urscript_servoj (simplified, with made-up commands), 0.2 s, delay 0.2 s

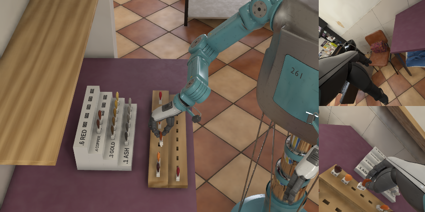R joints 16 41 -32 115 2 -95 80, 430 -333 151, 5 -5 -100, 71 -70 7, 5, tips 15 37 124, 24 57 126, 7 58 125. L joints 27 33 -36 140 19 -109 51, 373 169 269, 0 0 -100, -100 0 0, 96, tips 15 12 123, 21 -106 124, 4 -106 125. Torso joints 480. Base. Camera 1169 433 1247, -51 -54 -67, -72 69 0
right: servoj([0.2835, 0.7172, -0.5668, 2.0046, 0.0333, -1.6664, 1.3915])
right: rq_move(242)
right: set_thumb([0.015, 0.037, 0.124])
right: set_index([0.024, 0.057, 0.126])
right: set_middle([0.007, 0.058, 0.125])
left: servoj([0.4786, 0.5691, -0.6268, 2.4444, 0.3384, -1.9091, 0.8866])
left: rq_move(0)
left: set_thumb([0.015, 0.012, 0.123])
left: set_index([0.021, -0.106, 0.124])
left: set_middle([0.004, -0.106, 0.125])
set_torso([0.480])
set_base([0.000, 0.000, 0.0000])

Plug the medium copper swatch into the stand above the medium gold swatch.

right: servoj([0.2448, 0.9419, -0.3880, 1.9450, 0.2573, -1.4903, 1.3008])
right: rq_move(255)
right: set_thumb([0.017, 0.050, 0.119])
right: set_index([0.022, 0.048, 0.123])
right: set_middle([0.006, 0.051, 0.122])
left: servoj([0.4799, 0.5687, -0.6265, 2.4450, 0.3392, -1.9113, 0.8864])
